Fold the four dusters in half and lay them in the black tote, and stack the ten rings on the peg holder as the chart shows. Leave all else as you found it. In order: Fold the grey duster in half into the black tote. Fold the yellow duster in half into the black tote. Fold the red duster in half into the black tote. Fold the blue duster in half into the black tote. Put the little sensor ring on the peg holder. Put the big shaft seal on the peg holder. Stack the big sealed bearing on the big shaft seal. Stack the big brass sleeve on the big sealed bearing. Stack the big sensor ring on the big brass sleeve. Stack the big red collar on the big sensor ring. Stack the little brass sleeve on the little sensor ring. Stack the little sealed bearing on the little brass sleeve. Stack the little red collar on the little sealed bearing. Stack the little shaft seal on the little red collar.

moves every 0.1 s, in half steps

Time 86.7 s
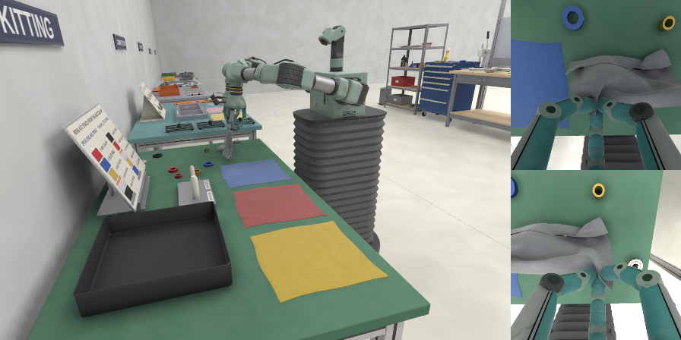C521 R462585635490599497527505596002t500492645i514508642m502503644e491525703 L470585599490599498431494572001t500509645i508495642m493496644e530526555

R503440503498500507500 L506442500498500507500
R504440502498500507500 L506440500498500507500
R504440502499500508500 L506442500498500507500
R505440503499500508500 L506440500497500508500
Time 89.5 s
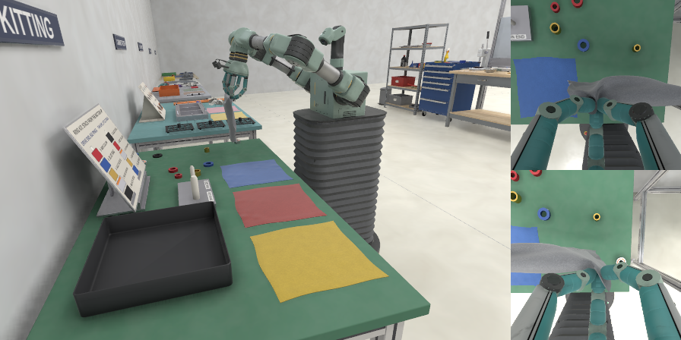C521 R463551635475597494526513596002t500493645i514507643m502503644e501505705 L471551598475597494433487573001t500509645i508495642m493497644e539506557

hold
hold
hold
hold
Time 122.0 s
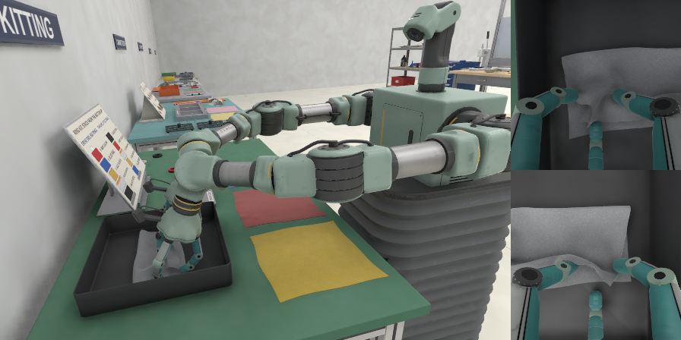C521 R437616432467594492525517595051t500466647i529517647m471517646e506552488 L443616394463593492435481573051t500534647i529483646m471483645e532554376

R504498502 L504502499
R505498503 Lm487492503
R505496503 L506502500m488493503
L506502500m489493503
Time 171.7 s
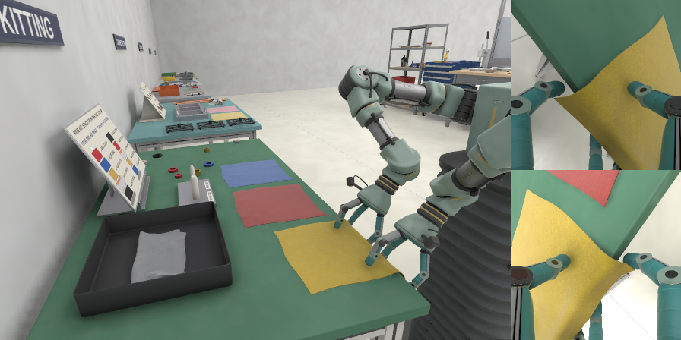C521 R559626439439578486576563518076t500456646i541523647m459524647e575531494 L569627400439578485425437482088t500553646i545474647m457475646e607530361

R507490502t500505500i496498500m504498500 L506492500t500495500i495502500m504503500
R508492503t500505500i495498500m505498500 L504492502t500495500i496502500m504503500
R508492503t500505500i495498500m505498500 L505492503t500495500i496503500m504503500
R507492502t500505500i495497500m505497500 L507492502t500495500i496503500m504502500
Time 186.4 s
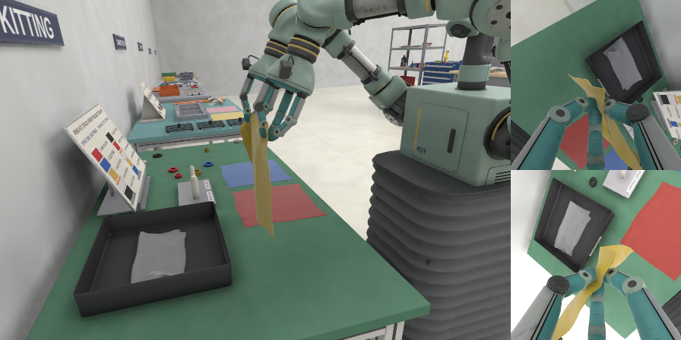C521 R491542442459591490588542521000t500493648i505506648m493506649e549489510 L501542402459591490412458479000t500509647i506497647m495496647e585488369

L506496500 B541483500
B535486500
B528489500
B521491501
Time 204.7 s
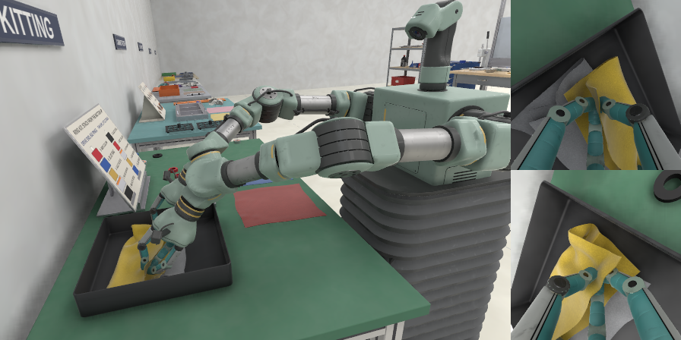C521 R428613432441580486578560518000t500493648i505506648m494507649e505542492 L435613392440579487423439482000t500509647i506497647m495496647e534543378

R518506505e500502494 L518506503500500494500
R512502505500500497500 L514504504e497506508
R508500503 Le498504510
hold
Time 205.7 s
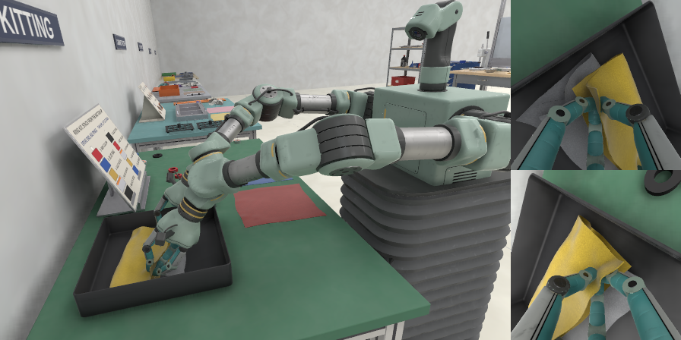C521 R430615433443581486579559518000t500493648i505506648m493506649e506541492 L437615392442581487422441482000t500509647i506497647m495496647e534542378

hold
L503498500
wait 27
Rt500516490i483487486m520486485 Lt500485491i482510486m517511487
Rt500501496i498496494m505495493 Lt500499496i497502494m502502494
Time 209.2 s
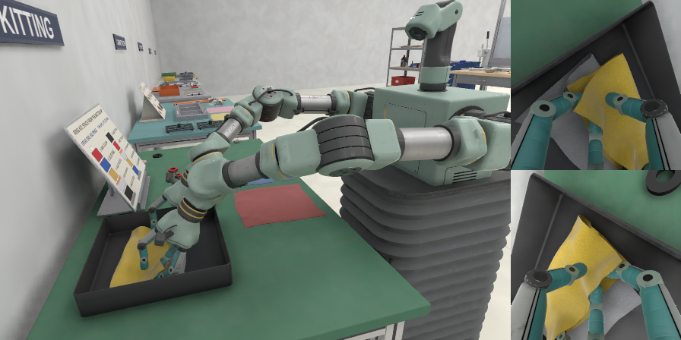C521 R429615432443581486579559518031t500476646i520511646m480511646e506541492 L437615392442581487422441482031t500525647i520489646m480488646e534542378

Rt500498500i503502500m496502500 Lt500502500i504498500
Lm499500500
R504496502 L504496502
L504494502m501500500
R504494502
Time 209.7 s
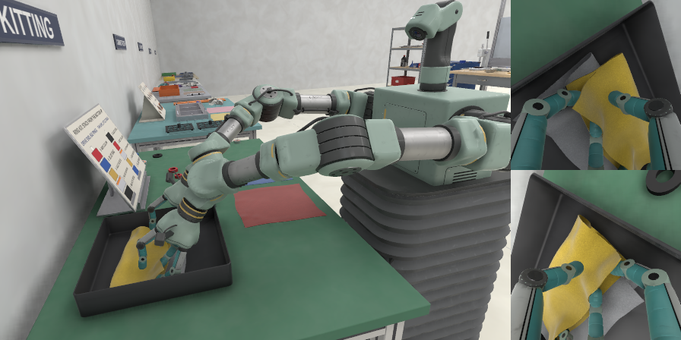C521 R430614432443581486579559518037t500473646i523513646m477513646e506541492 L437615392442581487422441482038t500527647i523487646m477487646e534542378

R504492502 L506492500
hold
R505492503 L506492500
R507492502 L507492502
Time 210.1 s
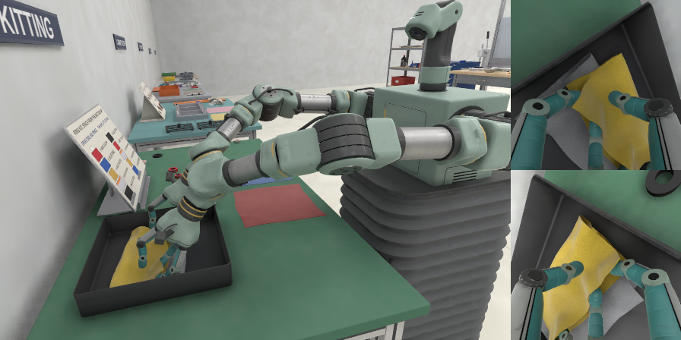C521 R430614432443581486579559518037t500473646i523513646m477513646e506541492 L437614392442581487422441482037t500527647i523487646m477487646e534542378

R508492503 L508492501
R511492504502500499500 L511492501
R514492504 L513490502500500497500
R517490504500500497500 L517490504
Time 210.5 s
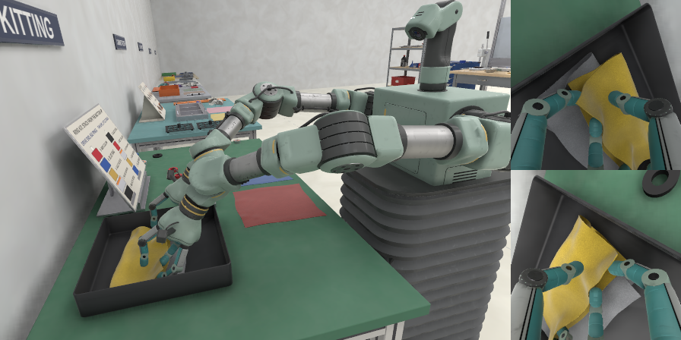C521 R431613433444581487579558519037t500473646i523513646m477513646e506539493 L438613393443581487421441481037t500527647i523487646m477487646e535540377

R518490505 L520490504502500496500
R518488505500500497500 L522490504
R520490504 L521488506500500497500
R520490504502500496500 L521488506500500497500
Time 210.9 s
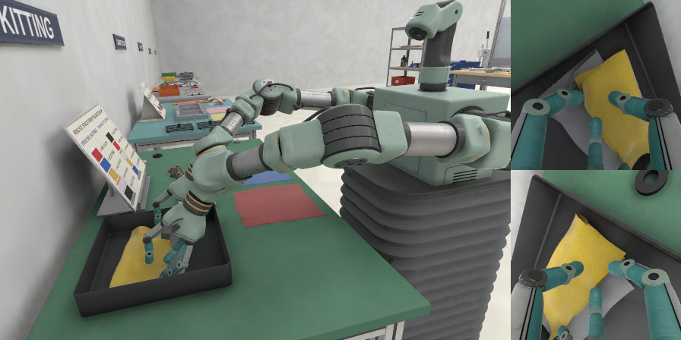C521 R434611433445582487580557519037t500473646i523513646m477513646e506537495 L441611393444582487420443481037t500527647i523487646m477487646e536537375

R521490506 L520490504500500497500
R520486504500500497500 L520486504502498496500
R520480504502500496500 L520480504500500494500
R518472505502500496500 L520470504500500494500
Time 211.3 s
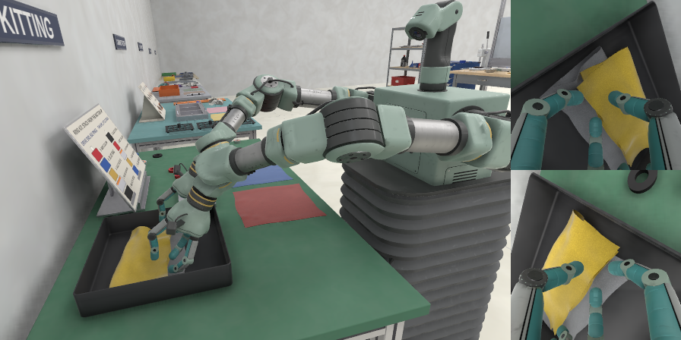C521 R437609434447584487581555519037t500473646i523513646m477513646e506534496 L444609394446584487419445480037t500527647i523487646m477487646e537534374

R517462504500500494500 L520464504500500494500
R514454504500500494500 L520454504502500493500
R513446502502500493500 L517444504502500493500
R511442504503500492500 L517442504503500492500
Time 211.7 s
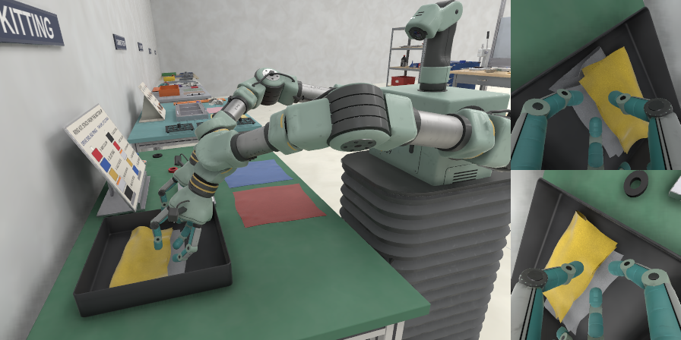C521 R439602435450586488583552520037t500473646i523513646m477513646e507529498 L447602395450586488417448480037t500527647i523487646m477487646e539529373

R510438502503500492500 L517440504503500492500
R510444502502500493500 L515444502502500493500
R510450502500500494500 L514450504500500494500
R508460503500500494500 L511460504500500494500
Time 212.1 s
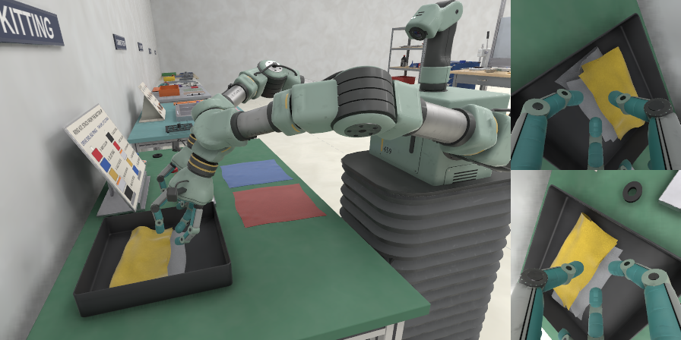C521 R441592435454588489586547520037t500473646i523513646m477513646e509524497 L450592395454588489414453480037t500527647i523487646m477487646e540523373

R507470502 L508470503
R506482500 L507480502
R504490502502500499500
hold
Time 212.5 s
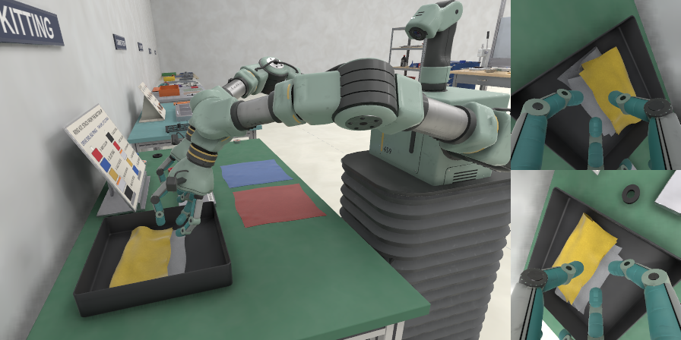C521 R441588435456589489587546520037t500473646i523513646m477513646e510522497 L451588396455589490413454480037t500527647i523487646m477487646e541521374

hold
R504496502t500498500i501501500m499501500 Lt500501500i501499500m498499500
R511496504500500497500t500490500i509505500m492505500 L511498504502500496500t500509500i508495500m491495500
R519498507502500493500t500482500i516509500m485509500 L521498506502500490500t500518500i515491500m484491500
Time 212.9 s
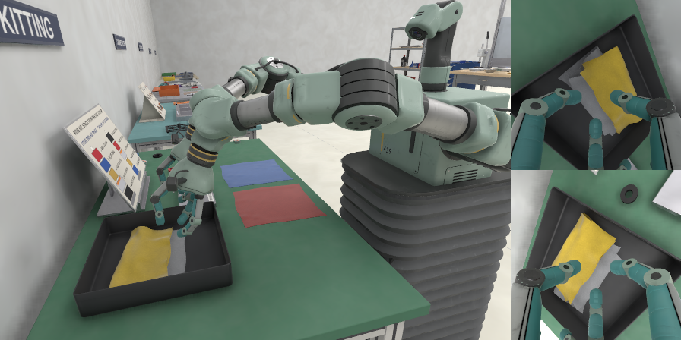C521 R442588435457590490587544521048t500467646i528516647m472516647e510521497 L451588396457590490413456479048t500533647i528484646m473484646e541521374

R530498513502500487500t500477500i521512500m479512500 L533498511504500486500t500524500i521488500m479488500
R540498518504500483500t500477500i521512500m479512500 L542498514504500483500t500524500i521488500m479488500
R552500523504500478500 L552500521504498478500
R561502527506500473500t500492500 L561502524506498473500
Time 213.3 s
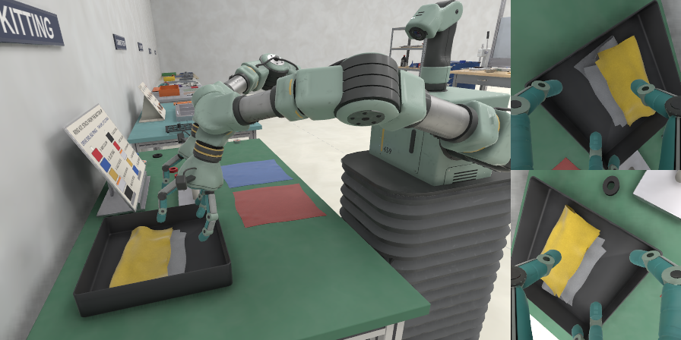C521 R450589439468594492592533522099t500442647i550529647m450529647e510520500 L459589399468594492408467478099t500559647i550471647m450471647e542519374

R563504527506500471500 L565504523506500471500
R565506526508500472500 L565506520506500471500
R564508521506500473500 L564508519506500473500
R562512520507500475500 L564512519506500473500
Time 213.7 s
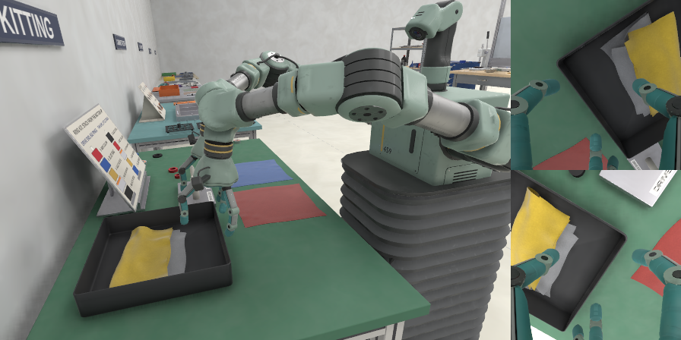C521 R462590443484599496596516523102t500440647i551530647m449529647e510518503 L471590403485599496404484477102t500560647i551471647m449470647e543518374

R561516518506500476500 L563516517506500476500m499500500
R560520517504500478500 L561520516506500476500
R558522515504500478500 L559522513506500479500
R557520514506500479500 L557522514506500479500
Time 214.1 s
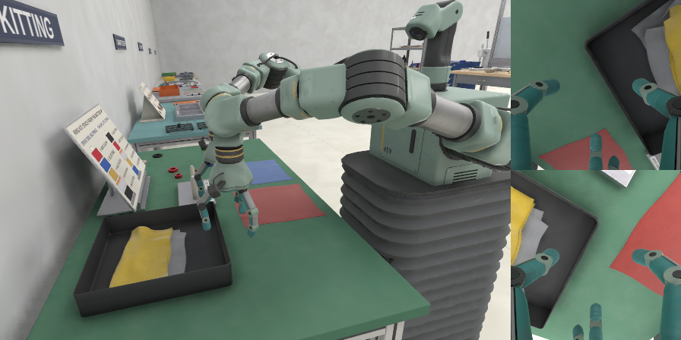C521 R473594446499600499597501523102t500440647i551530647m449529647e510519506 L483595406499600500403499477103t500560647i551471647m448471647e543518372

R553518512505500482500 L553518512504500480500
R546514510504500483500 L546514510504500483500
R533510508502500487500 L535510507502500487500
R527508506502500490500 L525508505501500492500
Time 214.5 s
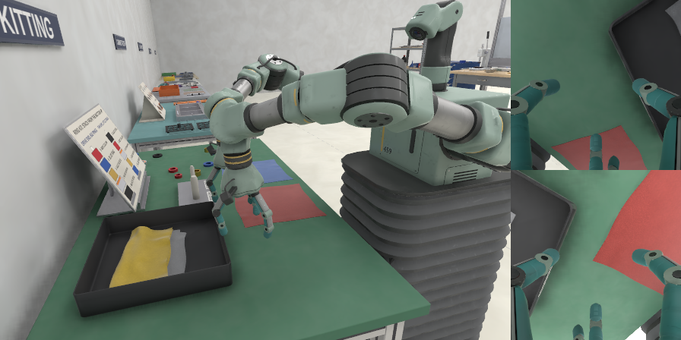C521 R481597448508600502597491523102t500440647i551530647m449529647e510520507 L490598407509600502403510477103t500560647i551471647m448471647e543519370

L515504502
hold
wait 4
L501498502
hold
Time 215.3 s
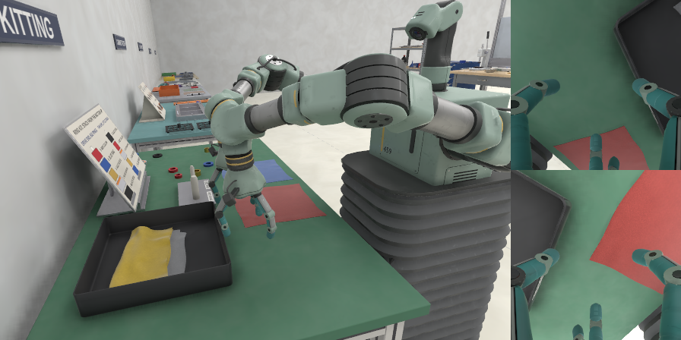C521 R482598449510599502597490523102t500440647i551530647m449529647e509520507 L492598408511599502403511477103t500560647i551471647m448471647e543520370

hold
hold
hold
B495497500
B487491499
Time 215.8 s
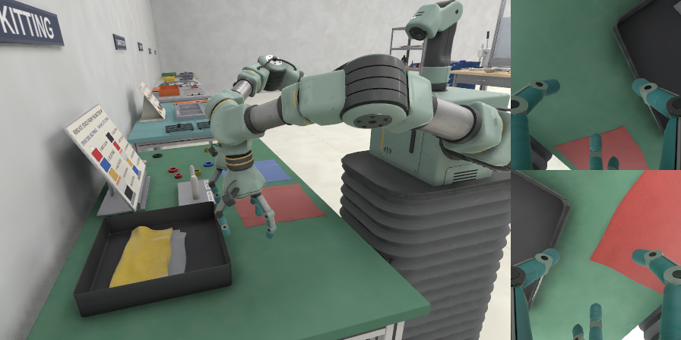C521 R482598449510599502597490523102t500440647i551530647m449529647e510520508 L492598408511599502403511477103t500560647i551471647m448471647e544520371

R505496503 B477484499
B468478498
B460472498
L505494506500500500500 B454468498
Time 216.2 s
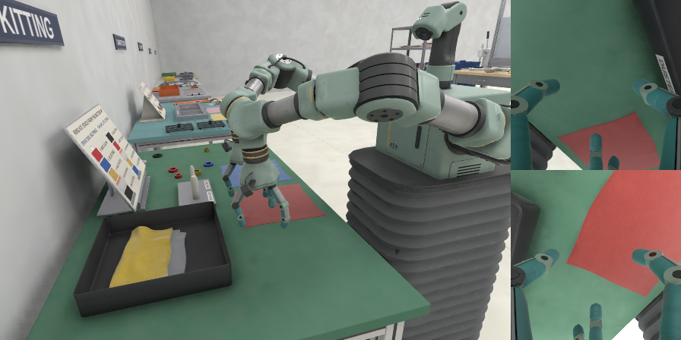C521 R492598461510599502597490522102t500440647i551530647m449529647e520520520 L502598420511599502403511477103t500560647i551471647m448471647e554519383

B449465497
B446463497
B445462497
B446462497
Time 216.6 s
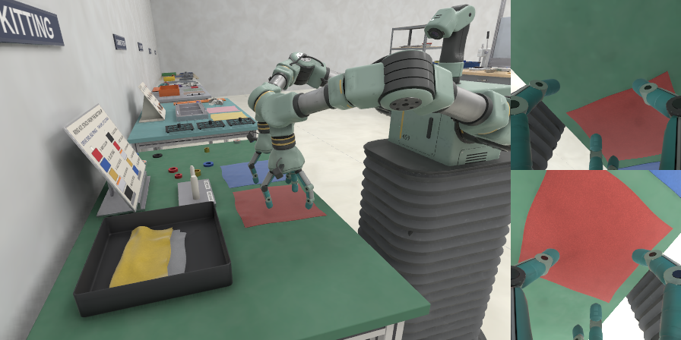C521 R511598483510599502597490522102t500440647i551530647m449529647e539520541 L520598442511599502403511478103t500560647i551471647m448471647e571520404

B448464497
B452467498
B458471498
B465475498
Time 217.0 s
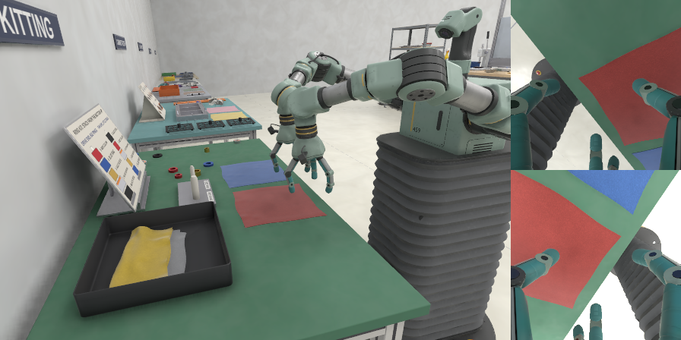C521 R528598504510599502597490521102t500440647i551530647m449529647e556521561 L537598463511599502403511479103t500560647i551471647m448471647e587520424

B473481498
B482488499
B491494500
hold
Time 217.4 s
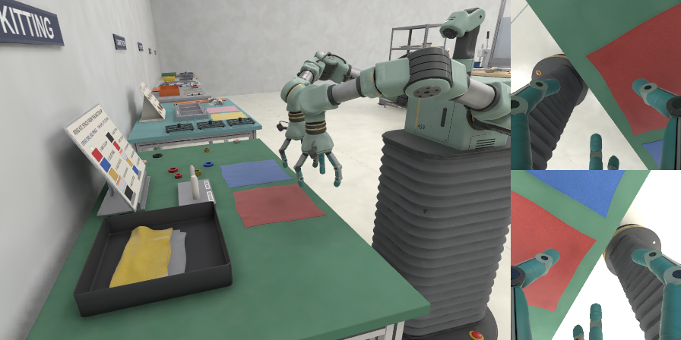C521 R535598512510599502597490521102t500440647i551530647m449529647e563521568 L543598471511599502403511479103t500560647i551471647m448471647e594520432

hold
hold
hold
hold
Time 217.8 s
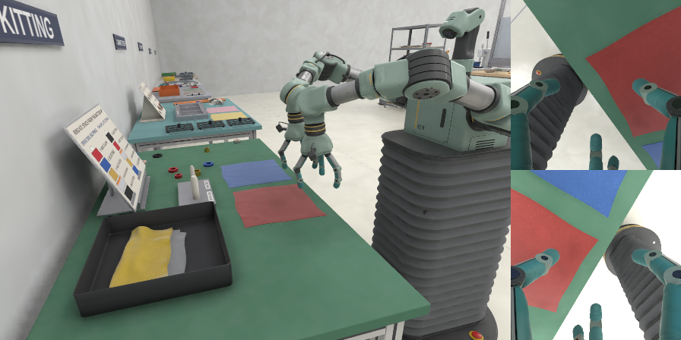C521 R534598511510599502597490521102t500440647i551530647m449529647e563520569 L543598470511599502403511479103t500560647i551471647m448471647e594520431

hold
hold
hold
hold
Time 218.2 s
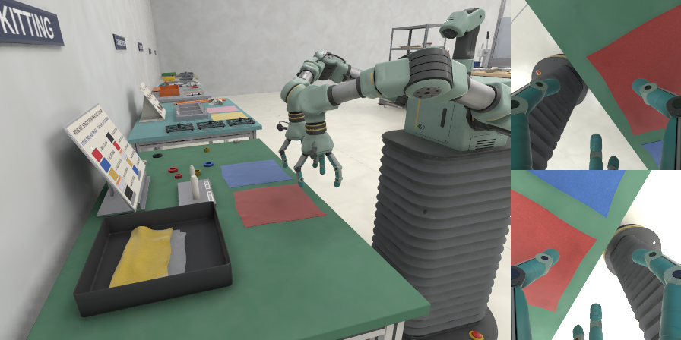C521 R534598511510599502597490521102t500440647i551530647m449529647e563520569 L543598470511599502403511479103t500560647i551471647m448471647e594520431

hold
hold
R504502499 L504502499
R506510498 L506510498
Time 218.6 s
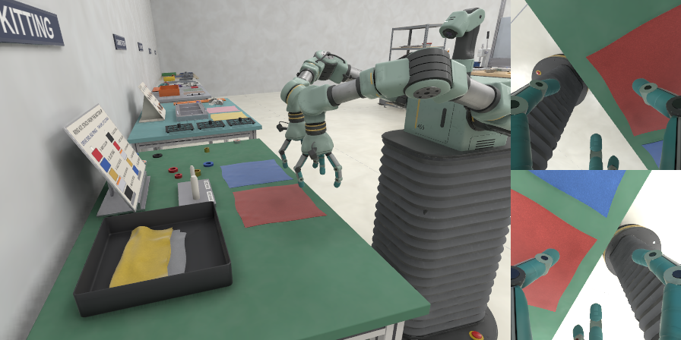C521 R534598511510599502597490521102t500440647i551530647m449529647e563520569 L543598470511599502403511479103t500560647i551471647m448471647e594520431

R506522495 L507522496
R508530493500498500500 L509530495
R509538489 L510538494500498500500
R511542488500498500500 L512542492
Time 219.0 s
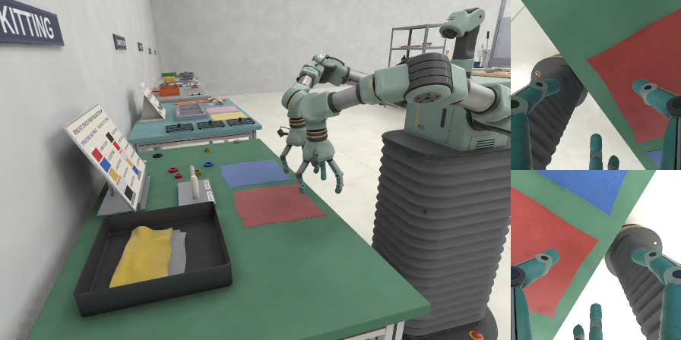C521 R535604510510599502597490522102t500440647i551530647m449529647e562524568 L544604469511599502403511479103t500560647i551471647m448471647e593523430

R512544489 L511544491500498503500
R511540491500498500500 L512540492
R509534492 L509534495
R506528495 L507528496
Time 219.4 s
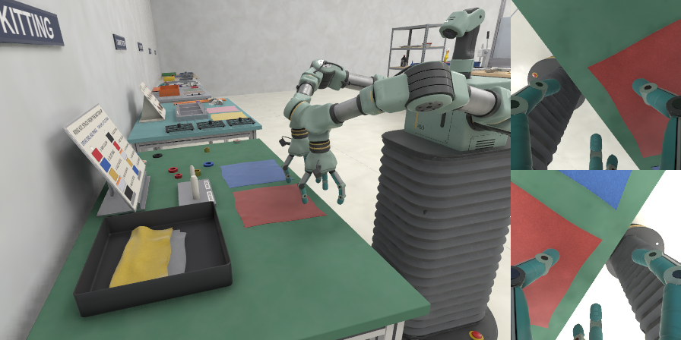C521 R537612508510599502597489522102t500440647i551530647m449529647e561529566 L546612468510599502403510478103t500560647i551471647m448471647e593527427

R504522499 L506522498
R503514500 L503514500
R503508500 L503508500500498500500
R503504500 L503504500
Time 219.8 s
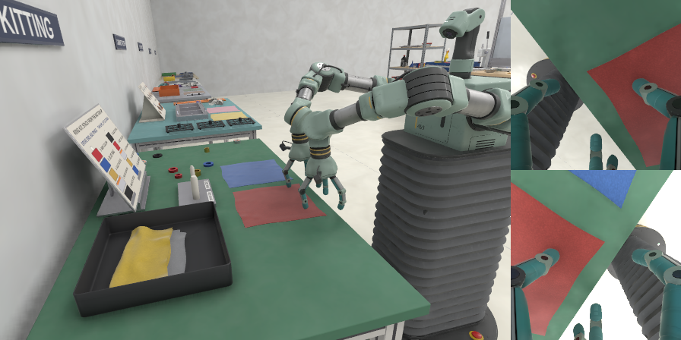C521 R537615507510599502597489523102t500440647i551530647m449529647e560531565 L546615467510599502403510478103t500560647i551471647m448471647e592529427

L503502500
hold
hold
hold
R503500500 L503498500
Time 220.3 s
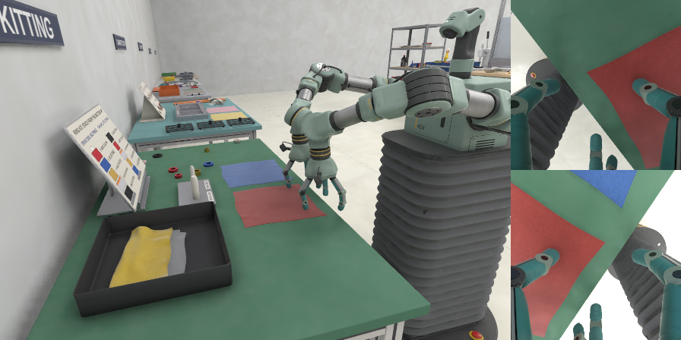C521 R537616507510599502597489523102t500440647i551530647m449529647e560531565 L546616467510599502403510477103t500560647i551471647m448471647e592530427

R503502500 L503500500
R503504500 L503504500
L503504500
R501504502 L503504500
